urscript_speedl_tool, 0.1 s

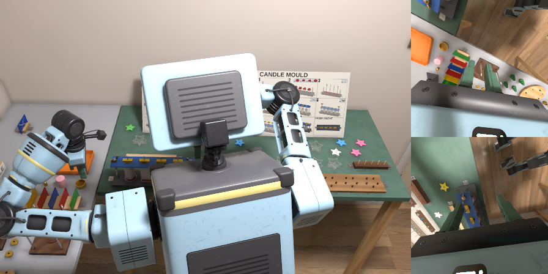R -13 912 906, 1 100 0, -2 0 -100, 70. L -391 912 799, 0 100 1, 24 1 -97, 21. Base. Camera 1164, 1 68 73, 100 -1 0

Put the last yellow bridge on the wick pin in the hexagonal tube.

halt
